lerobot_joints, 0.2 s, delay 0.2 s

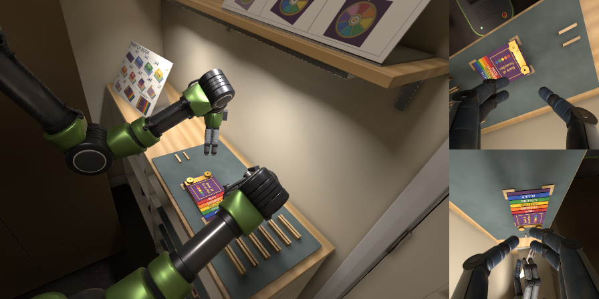R joints -11 9 102 -152 63 22, 567 15 1033, -4 67 -74, -100 -6 0, 16, tips 0 -16 145, 12 16 147, -12 16 147. L joints -9 19 103 -36 -104 -124, 575 197 1053, -2 -4 -100, 48 88 -5, 45, tips 0 31 145, 12 -31 147, -12 -31 146. Torso joints 735. Camera 263 -350 1527, 44 66 -61, 87 -48 11
{"right_j1.pos": -11.1, "right_j2.pos": 9.2, "right_j3.pos": 101.8, "right_j4.pos": -151.8, "right_j5.pos": 62.9, "right_j6.pos": 22.2, "right_grip.pos": 12, "right_thumb_x.pos": 0.0, "right_thumb_y.pos": -16.5, "right_thumb_z.pos": 145.0, "right_index_x.pos": 11.5, "right_index_y.pos": 16.3, "right_index_z.pos": 147.1, "right_middle_x.pos": -11.5, "right_middle_y.pos": 16.0, "right_middle_z.pos": 146.7, "left_j1.pos": -9.5, "left_j2.pos": 18.9, "left_j3.pos": 102.5, "left_j4.pos": -36.3, "left_j5.pos": -104.0, "left_j6.pos": -123.7, "left_grip.pos": 36, "left_thumb_x.pos": 0.0, "left_thumb_y.pos": 31.3, "left_thumb_z.pos": 145.4, "left_index_x.pos": 11.5, "left_index_y.pos": -31.0, "left_index_z.pos": 147.0, "left_middle_x.pos": -11.5, "left_middle_y.pos": -30.7, "left_middle_z.pos": 146.3, "t1.pos": 735.1}

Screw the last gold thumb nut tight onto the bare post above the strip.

{"done": true}
